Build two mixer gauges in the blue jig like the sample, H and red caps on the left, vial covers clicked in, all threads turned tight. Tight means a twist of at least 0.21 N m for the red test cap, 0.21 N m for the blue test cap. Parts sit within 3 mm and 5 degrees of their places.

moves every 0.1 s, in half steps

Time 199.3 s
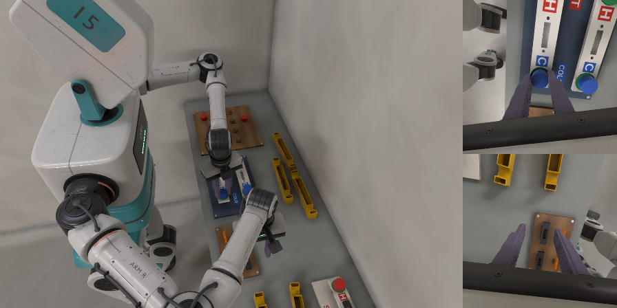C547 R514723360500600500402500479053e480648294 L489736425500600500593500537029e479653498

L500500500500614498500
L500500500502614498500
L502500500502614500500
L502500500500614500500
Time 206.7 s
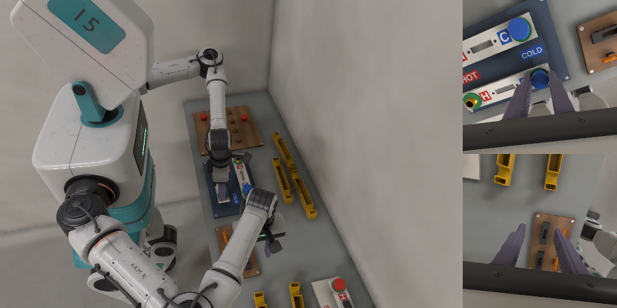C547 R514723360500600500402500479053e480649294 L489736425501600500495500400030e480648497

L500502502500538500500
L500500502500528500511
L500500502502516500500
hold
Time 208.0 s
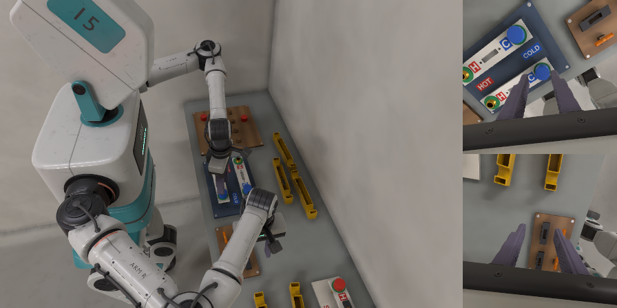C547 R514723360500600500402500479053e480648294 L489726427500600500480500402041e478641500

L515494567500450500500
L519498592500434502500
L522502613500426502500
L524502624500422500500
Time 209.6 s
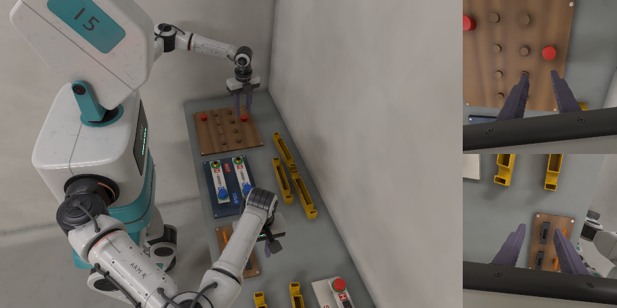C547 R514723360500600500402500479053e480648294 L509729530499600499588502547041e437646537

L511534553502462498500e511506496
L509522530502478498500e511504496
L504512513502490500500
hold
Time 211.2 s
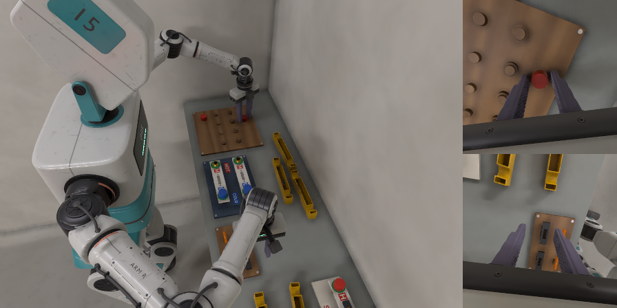C547 R514723360500600500402500479053e480649294 L511745538500600500577500564041e441650535

L500500500500500500460
L500500500500500500460
L500502500500500500460
hold
L500500500500500500469
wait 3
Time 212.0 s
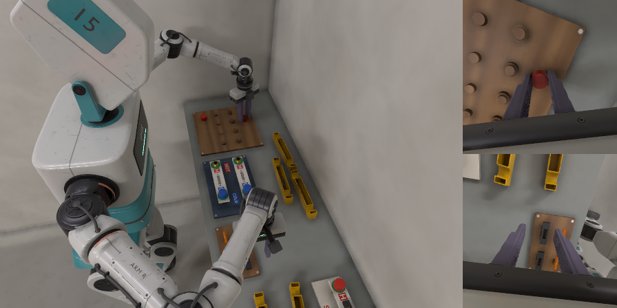C547 R514723360500600500402500479053e480649294 L511745538500600500577500564030e441650535

L500486500
L499468496500494500500
L491446480500474500500
L484432461500450500500
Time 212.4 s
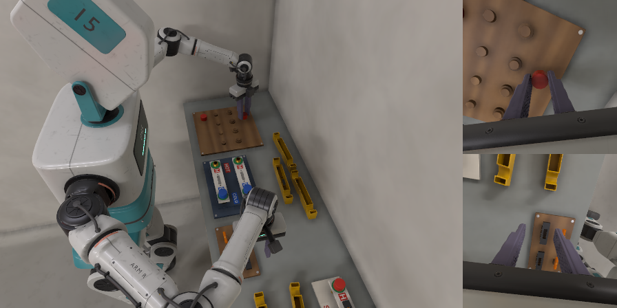C547 R514723360500600500402500479053e480649294 L510739536500600500571500571030e438648536

L476440437500428500500
L467458419500414502500
L463476407500410502500
L460492398498412500500e489490502
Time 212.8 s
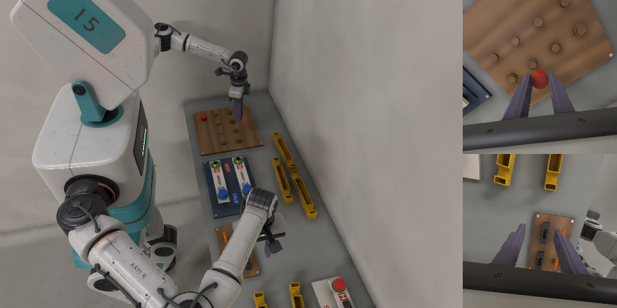C547 R514723360500600500402500479053e480649294 L504728519501600501518499598030e433645539

L459498396498414500500
L457500393498414502500
L459502394498412502500
L459504396498412502500
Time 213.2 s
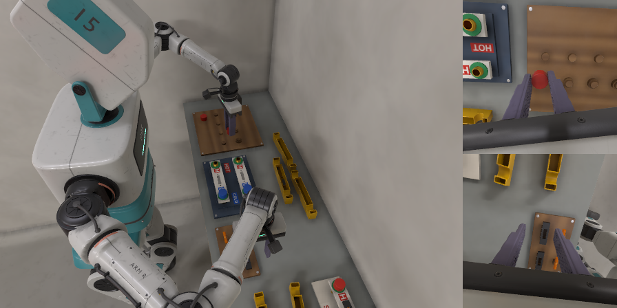C547 R514723360500600500402500479053e480649294 L495728498501600501461500592030e435644538

L459504396498414500500e539494484
L460506400498412500500
L463510407498410502500
L466514415498412502500
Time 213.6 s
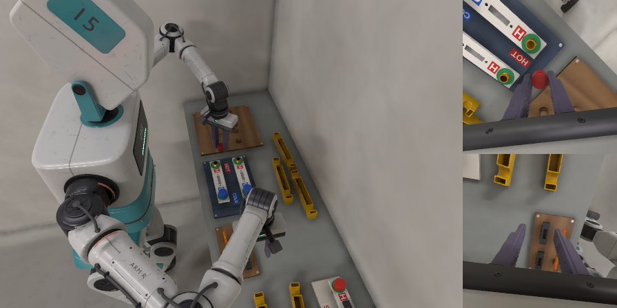C547 R514723360500600500402500479053e480648294 L485730473500600501409500541030e445644533

L473512431498422500500
L480510450498440500500e534502479
L489506472498464500500
L498504489500484500500
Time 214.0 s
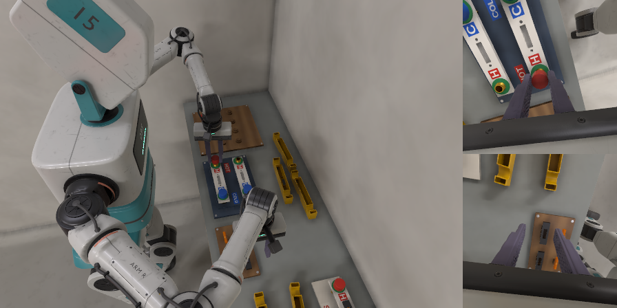C547 R514723360500600500402500479053e480648294 L481732462501600500400501499030e453645529

L498502498500494502500
L500500500
hold
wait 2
L502502500
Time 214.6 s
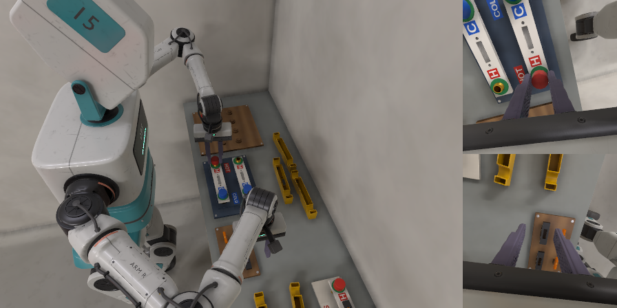C547 R514723360500600500402500479053e480648294 L481732461500600500400500494030e453645528

L502504500
L502506500
L500506500
L500506500
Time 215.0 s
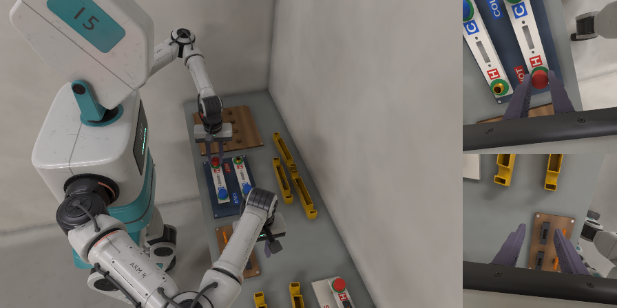C547 R514723360500600500402500479053e480648294 L481733461500600500400500494030e454646528

L500506500
L500506500
hold
hold
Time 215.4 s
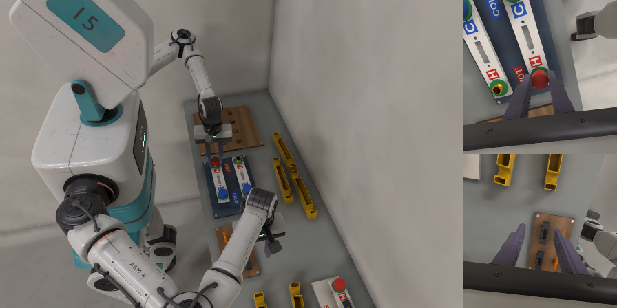C547 R514723360500600500402500479053e480648294 L481734461500600500400500494030e454646528

L500504500500548500500
L500504500500598500500
L500504500500614500500e502490498
L500504500500616500500
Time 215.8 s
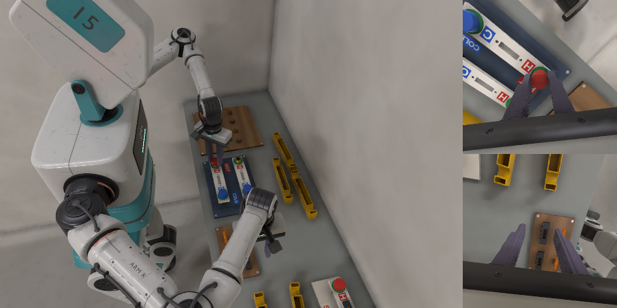C547 R514723360500600500402500479053e480648294 L481734461500600500419500559030e454645528

L500504500500616500500
L500504500500616500500e503492496
L500504500500616500500
L500504500500616500500
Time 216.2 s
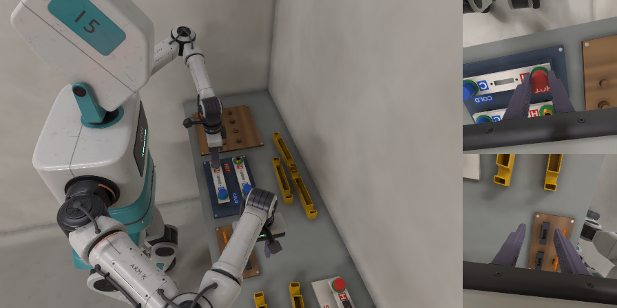C547 R514723360500600500402500479053e480649294 L481734461500600501494499600030e454643527

L500504500500616500500e502492498
L500504500500616500500
L502504500500616500500e502488498
L502504500500616500500
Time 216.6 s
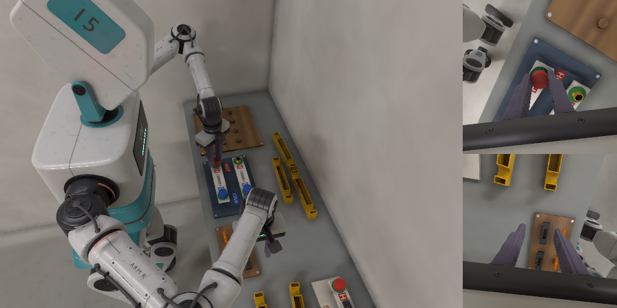C547 R514723360500600500402500479053e480649294 L481734462500600500573499568030e455641527

L502504500500616500500
L502504500500616500500
L502504500500616500500e503492496
L502504500500616500500
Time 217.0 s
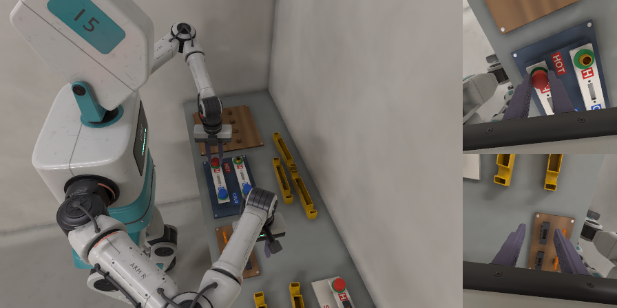C547 R514723360500600500402500479053e480649294 L481734462500600500599500487030e455640527

L500504498500616500500
L500504498500616500500e505488497
L500504498500616500500
L500504498500616500500
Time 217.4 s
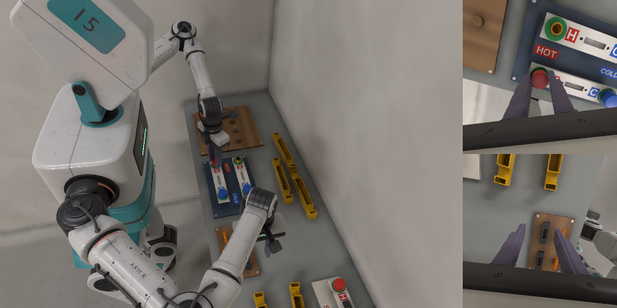C547 R514723360500600500402500479053e480649294 L481734462500600500553500415030e456638526

L500504498500616500500
L500504500500616500500e503492496
L500504500500616500500
L500504498500616500500
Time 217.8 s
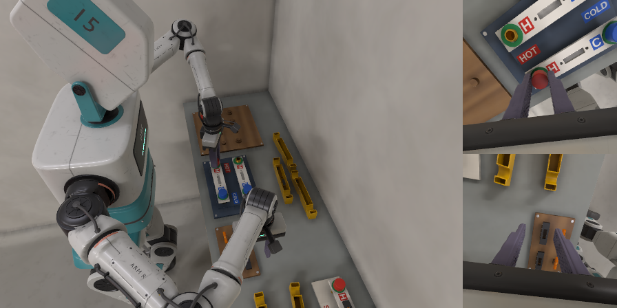C547 R514723360500600500402500479053e480649294 L481734461500600500468500405030e456637525

L500504498500616500500e505490495
L500504500500608500510
L500504500500574500507
hold
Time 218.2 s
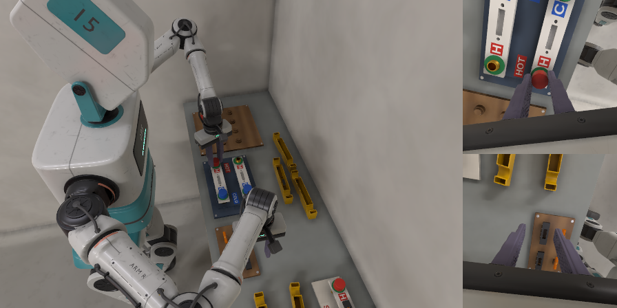C547 R514723360500600500402500479053e480649294 L481734461500600500417500444030e457635525

L500504500498466500500
L500504500498412500500e498506502
L500502500500390500500
L500500500500386500500
